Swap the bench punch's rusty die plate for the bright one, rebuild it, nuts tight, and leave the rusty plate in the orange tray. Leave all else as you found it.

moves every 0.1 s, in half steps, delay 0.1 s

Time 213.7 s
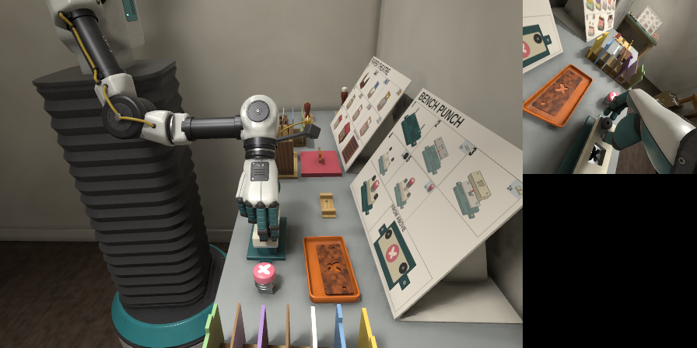C528 R497597376500600500511500401026t514527624i525568626m506566625r490541557l478542551e413551422

R499496501500384500500m501501500r500499504l501499503
R499496501501384499500r500500502l500500502
R499496501501386499500t500499500i499500499r500500502l500500502
R499496501501396499500r500500502
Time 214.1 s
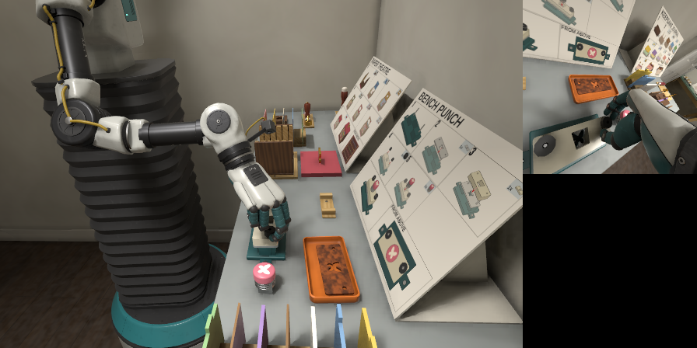C528 R496597376499600499578500438026t515527624i524568626m507567625r490541562l478540556e397545406

R500496500501408499500i499500500r500500502l500500502
R500496500503416500500r500500502
R500496500503420500500r500500502
R501496499503424500500l501500501
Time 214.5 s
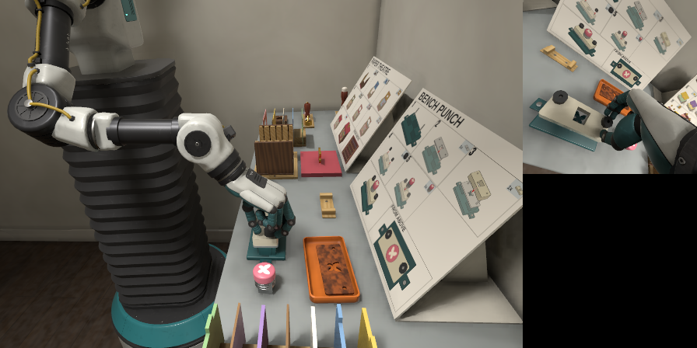C528 R496597376499600499600501496027t515526624i523568626m507567625r490541564l478540558e396535395

R501496499501424499500
R503494500501422499500
R501494501503420500500l500499501
R501494501501420501500t500504500i500494500m500495500
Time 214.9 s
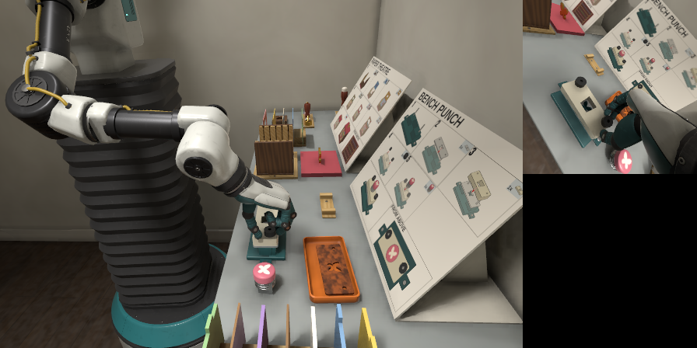C528 R496597375500600499588501547027t515526624i523568626m507567625r490541566l479540559e406531393

R500496503500420500500
R500496503500420500500t500504500i500497500
R498496504501440501500t500504500i500501499m500501500
R497494506501468501500i500501499
